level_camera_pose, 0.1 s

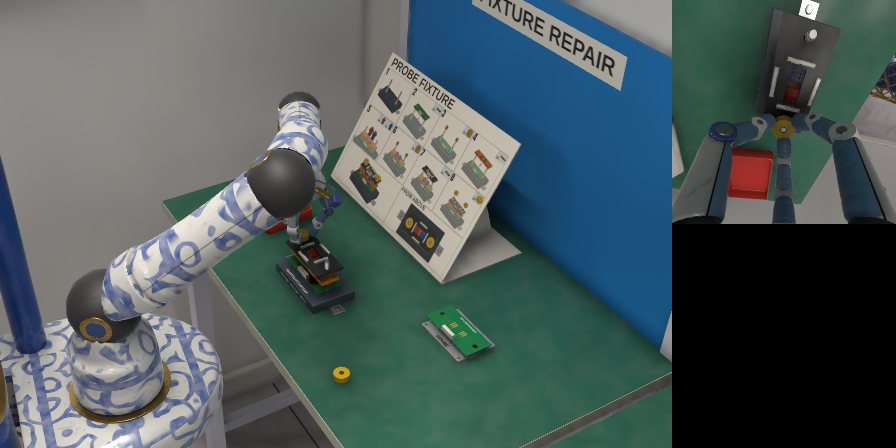R -63 1038 1379, -1 100 0, -97 -1 -25, 23, tips 0 -20 147, 17 9 145, -17 10 146. Base. Camera 1131, 0 60 80, 100 0 0
R484759595499600500403499475023t500500500i500500500m500500500 B500500500

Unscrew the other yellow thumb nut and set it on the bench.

R484759595499600499401499511025t500499500i501501500m498500500
